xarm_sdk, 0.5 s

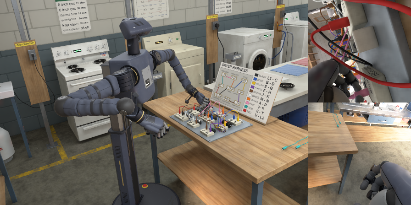R 318 -432 272, -6 34 -94, 98 17 0, 13, tips 17 27 107, 17 67 108, 7 43 74, -10 40 66, -21 40 59. L 423 460 35, 88 13 -45, -15 99 0, 0, tips 16 -36 106, 18 -56 108, 7 -45 63, -10 -43 56, -23 -42 50. Base. Camera 701 -1415 865, -34 86 -38, 94 33 -8
right.set_servo_cartesian([318.2, -431.9, 272.2, 179.8, -20.3, 100.1])
right.set_gripper_position(116)
right.move_thumb(17.2, 27.2, 106.8)
right.move_index(17.2, 67.4, 107.6)
right.move_middle(6.7, 43.1, 74.1)
right.move_ring(-9.8, 39.9, 65.8)
right.move_little(-21.1, 39.5, 59.3)
left.set_servo_cartesian([422.9, 459.7, 35.4, 179.9, 63.4, -171.7])
left.set_gripper_position(0)
left.move_thumb(16.0, -35.8, 105.7)
left.move_index(18.5, -56.2, 108.3)
left.move_middle(6.8, -44.9, 62.5)
left.move_ring(-10.2, -42.9, 55.8)
left.move_little(-22.6, -41.7, 50.3)
base.move(0.0, 0.0, 0.0)

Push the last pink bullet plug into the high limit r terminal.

right.set_servo_cartesian([319.2, -430.5, 272.7, 179.8, -20.2, 100.1])
right.set_gripper_position(117)
right.move_thumb(16.9, 26.9, 106.2)
right.move_index(17.2, 67.3, 107.5)
right.move_middle(6.6, 43.7, 73.9)
right.move_ring(-9.8, 39.8, 65.7)
right.move_little(-20.9, 39.6, 59.3)
left.set_servo_cartesian([422.1, 461.0, 28.7, 179.3, 62.8, -172.2])
left.set_gripper_position(5)
left.move_thumb(19.6, -54.0, 94.5)
left.move_index(22.5, -38.3, 95.4)
left.move_middle(6.8, -44.9, 62.6)
left.move_ring(-10.3, -42.9, 56.0)
left.move_little(-21.6, -42.3, 50.5)
